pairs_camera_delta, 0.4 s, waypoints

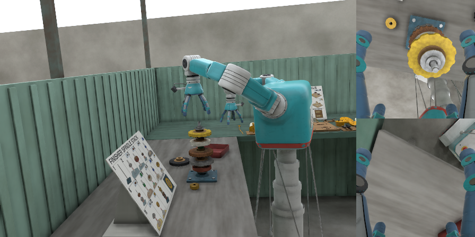R 360 17 2140, 6 98 17, -43 18 -88, 126, tips 0 -73 123, 73 0 123, 0 72 123, -72 0 123. L 77 -33 1421, 8 98 17, -75 -5 66, 126, tips 0 73 123, 72 0 123, 0 -72 123, -73 0 123. Base. Camera 1324, -7 -98 -17

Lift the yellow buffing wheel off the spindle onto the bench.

R: position x=+0 y=+0 z=+0 thumb thumb_x=+0 thumb_y=+0 thumb_z=+0 index index_x=-1 index_y=+0 index_z=+0 middle middle_x=+0 middle_y=+0 middle_z=+0 ring ring_x=+0 ring_y=+0 ring_z=+0 | L: position x=+13 y=+18 z=+35 rotation rx=+2.0 ry=+23.2 rz=+3.6 thumb thumb_x=+0 thumb_y=+0 thumb_z=-1 index index_x=-1 index_y=+0 index_z=+0 middle middle_x=+0 middle_y=+1 middle_z=+0 ring ring_x=+0 ring_y=+0 ring_z=+0 | base forward=+0 left=+0 turn_left=+0.0
